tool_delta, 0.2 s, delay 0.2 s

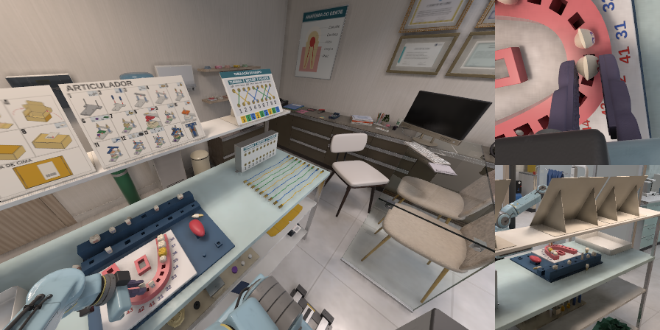R -342 605 222, 43 81 39, 66 2 -75, 16. Base. Camera 696, 0 56 83, 100 0 0

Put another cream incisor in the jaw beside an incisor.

R494499508500500500484 B500500500
